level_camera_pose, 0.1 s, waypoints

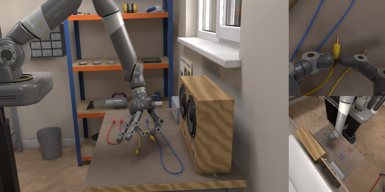R 9 472 1104, 22 87 -44, -82 -7 -56, 5, tips 0 -17 157, 30 120 161, 0 11 160, -30 127 155. Camera 537, -1 26 96, 100 3 0
R502618526522587456418493444005t500500500i500500500m500500500r500500500

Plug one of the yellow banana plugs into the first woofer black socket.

R505618529527589463427494432000t500513492i500505495m500478485
